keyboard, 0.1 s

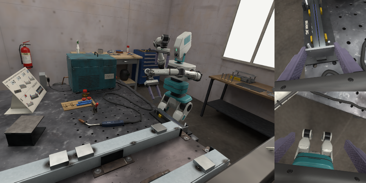R 276 336 1551, 0 100 0, -65 0 76, 128. L 230 571 1252, 36 70 -62, -87 0 -50, 70. Base. Camera 719, 4 39 92, 100 -10 0

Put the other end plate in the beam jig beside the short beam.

L> d5 f4 s5 x16
